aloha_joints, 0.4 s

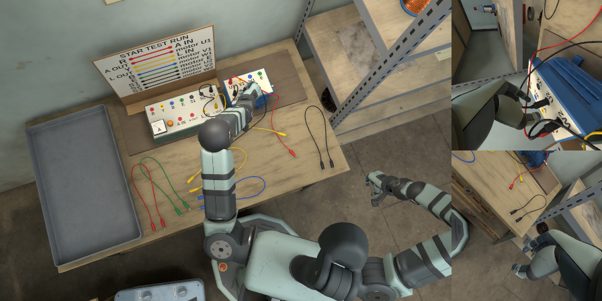R joints 143 35 5 129 16 1 -54, 383 -256 971, -29 -16 -94, 81 49 -33, 17, tips 13 19 104, 12 60 105, 6 36 62, -8 34 55. L joints 127 18 7 101 3 30 -76, 627 280 1012, 47 53 -71, -75 67 0, 14, tips 12 -21 104, 13 -60 105, 6 -36 62, -8 -34 55. Torso joints 813. Base. Camera 79 207 2268, 23 6 -97, 26 -97 0
[2.212, 0.314, 0.130, 1.769, 0.050, 0.521, -1.328, 0.17, 0.012, -0.021, 0.104, 0.013, -0.060, 0.105, 0.006, -0.036, 0.062, -0.008, -0.034, 0.055, 2.492, 0.609, 0.091, 2.243, 0.279, 0.010, -0.936, 0.21, 0.013, 0.019, 0.104, 0.012, 0.060, 0.105, 0.006, 0.036, 0.062, -0.008, 0.034, 0.055, 0.813, 0.000, 0.000, 0.000]

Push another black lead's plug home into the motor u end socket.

[2.286, 0.281, 0.167, 1.885, 0.131, 0.567, -1.257, 0.24, 0.012, -0.018, 0.104, 0.012, -0.064, 0.105, 0.006, -0.036, 0.062, -0.008, -0.033, 0.055, 2.492, 0.609, 0.090, 2.245, 0.278, 0.011, -0.937, 0.21, 0.013, 0.019, 0.104, 0.012, 0.061, 0.105, 0.006, 0.036, 0.063, -0.008, 0.035, 0.055, 0.813, 0.000, 0.000, 0.000]
